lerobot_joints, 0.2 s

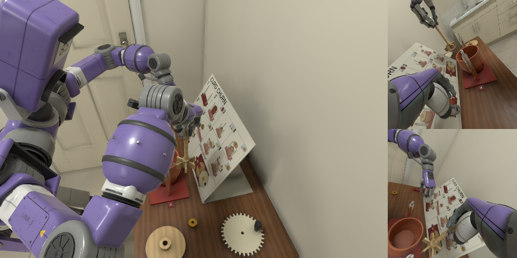R joints 140 51 -76 106 102 -73 10, 507 -105 284, 3 4 -100, 64 76 5, 4, tips 16 36 124, 24 53 124, 7 56 126, -10 42 57. L joints 122 62 -80 109 107 -64 -25, 494 163 134, 0 0 -100, -35 94 0, 24, tips 15 -27 124, 21 -66 126, 4 -67 126, -13 -66 121. Torso joints 322. Base. Camera 431 -579 740, 15 72 -68, 98 -21 0
{"right_j1.pos": 140.0, "right_j2.pos": 51.1, "right_j3.pos": -76.0, "right_j4.pos": 106.3, "right_j5.pos": 102.1, "right_j6.pos": -72.8, "right_j7.pos": 10.1, "right_grip.pos": 4, "right_thumb_x.pos": 15.6, "right_thumb_y.pos": 35.5, "right_thumb_z.pos": 123.8, "right_index_x.pos": 23.7, "right_index_y.pos": 53.4, "right_index_z.pos": 124.4, "right_middle_x.pos": 6.6, "right_middle_y.pos": 55.6, "right_middle_z.pos": 125.7, "right_ring_x.pos": -10.0, "right_ring_y.pos": 42.3, "right_ring_z.pos": 56.7, "left_j1.pos": 121.6, "left_j2.pos": 61.9, "left_j3.pos": -79.8, "left_j4.pos": 108.9, "left_j5.pos": 106.7, "left_j6.pos": -64.5, "left_j7.pos": -24.9, "left_grip.pos": 25, "left_thumb_x.pos": 14.9, "left_thumb_y.pos": -27.3, "left_thumb_z.pos": 124.2, "left_index_x.pos": 20.9, "left_index_y.pos": -66.4, "left_index_z.pos": 125.7, "left_middle_x.pos": 3.9, "left_middle_y.pos": -66.6, "left_middle_z.pos": 125.6, "left_ring_x.pos": -12.6, "left_ring_y.pos": -66.4, "left_ring_z.pos": 121.4, "t1.pos": 321.7, "forward.pos": 0.0, "left.pos": 0.0, "turn_left.pos": 0.0}

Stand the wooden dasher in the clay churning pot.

{"right_j1.pos": 140.6, "right_j2.pos": 47.2, "right_j3.pos": -74.5, "right_j4.pos": 108.7, "right_j5.pos": 103.0, "right_j6.pos": -72.9, "right_j7.pos": 12.7, "right_grip.pos": 0, "right_thumb_x.pos": 15.4, "right_thumb_y.pos": 41.6, "right_thumb_z.pos": 122.0, "right_index_x.pos": 22.9, "right_index_y.pos": 52.1, "right_index_z.pos": 124.5, "right_middle_x.pos": 6.3, "right_middle_y.pos": 50.8, "right_middle_z.pos": 123.7, "right_ring_x.pos": -9.9, "right_ring_y.pos": 41.6, "right_ring_z.pos": 57.1, "left_j1.pos": 121.6, "left_j2.pos": 61.9, "left_j3.pos": -79.8, "left_j4.pos": 109.0, "left_j5.pos": 106.7, "left_j6.pos": -64.4, "left_j7.pos": -24.8, "left_grip.pos": 25, "left_thumb_x.pos": 14.9, "left_thumb_y.pos": -27.4, "left_thumb_z.pos": 124.2, "left_index_x.pos": 20.9, "left_index_y.pos": -66.3, "left_index_z.pos": 125.7, "left_middle_x.pos": 3.9, "left_middle_y.pos": -66.6, "left_middle_z.pos": 125.6, "left_ring_x.pos": -12.8, "left_ring_y.pos": -66.2, "left_ring_z.pos": 121.8, "t1.pos": 321.6, "forward.pos": -0.1, "left.pos": 0.0, "turn_left.pos": 0.0}
